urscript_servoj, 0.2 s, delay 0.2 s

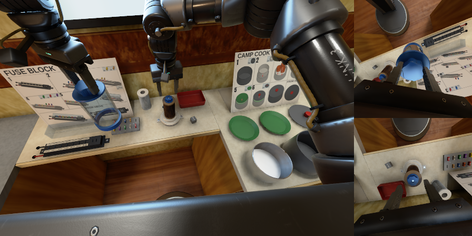R joints 112 -4 -111 78 -73 26 162, 545 -2 199, 0 0 -100, -17 99 0, 55. L joints 141 31 -117 119 -71 38 146, 435 226 337, 0 0 -100, 47 88 0, 51. Torso joints 787. Base. Head -5 54. Camera 123 -6 593, 58 -5 -81, -8 -100 0
servoj([1.9612, -0.0627, -1.9359, 1.3673, -1.2697, 0.4613, 2.8279]) # right
rq_move(127) # right
servoj([2.4614, 0.5397, -2.0379, 2.0754, -1.2407, 0.6672, 2.5447]) # left
rq_move(138) # left
set_torso([0.787])
set_base([0.000, 0.000, 0.0000])
set_head([-0.0804, 0.9485])

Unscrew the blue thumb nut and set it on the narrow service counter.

servoj([1.8984, -0.0607, -1.9511, 1.3796, -1.2405, 0.3973, 2.8216]) # right
rq_move(152) # right
servoj([2.4633, 0.5402, -2.0367, 2.0772, -1.2412, 0.6685, 2.5462]) # left
rq_move(165) # left
set_base([0.000, 0.000, -0.0005])
